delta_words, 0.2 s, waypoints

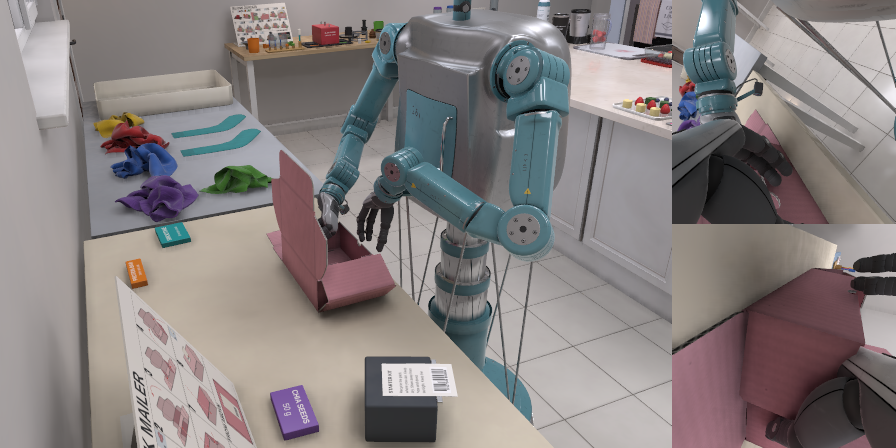R -105 683 1284, -78 54 -32, 38 0 -92, 0, tips 14 41 123, 17 53 124, 4 53 125. L 64 637 1211, -16 97 -17, 38 -10 -92, 52, tips 15 -13 125, 21 -80 125, 4 -81 126. Base. Camera 718, -1 44 90, 100 3 0

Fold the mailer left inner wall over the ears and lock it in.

R left 1 down 8 away 2 tipleft 1t505525489i503483493m501493496 L right 9 up 29 near 31 tipnear 3 ccw 1 tipright 6 open 1t500500500i500500500m500500500 B500500500
